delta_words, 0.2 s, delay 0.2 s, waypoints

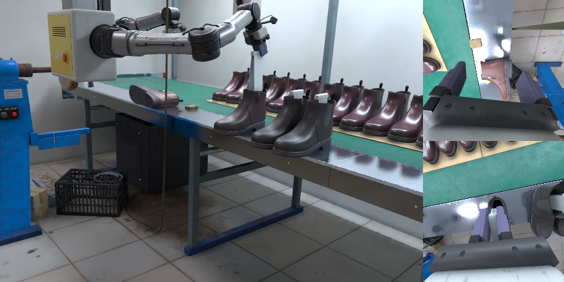R 211 54 1664, 38 88 29, 61 0 -79, 15. L -186 70 2037, 13 99 -7, -90 9 -44, 94. Base. Camera 1136, 1 26 97, 100 -3 0

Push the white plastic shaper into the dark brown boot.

R down 110 tipaway 0 close 15 L right 0
